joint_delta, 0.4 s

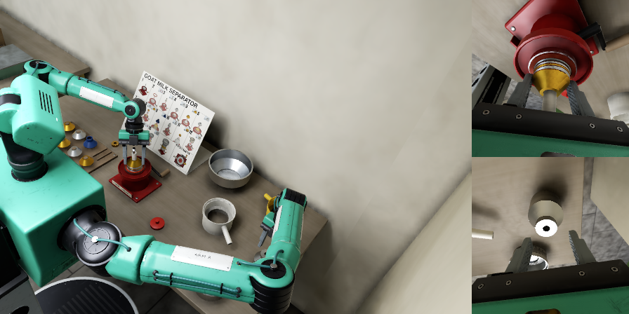R joints 109 66 -122 92 -77 89 -159, 529 -488 108, -27 -1 -96, 3 -100 0, 58. L joints 88 46 -95 111 110 -76 108, 473 129 118, -30 -30 -90, 72 -70 0, 56. Torso joints 569. Base. Camera -201 -720 1171, 63 38 -67, 62 -77 15

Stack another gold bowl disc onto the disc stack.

L500499500500500500501512 B500500500
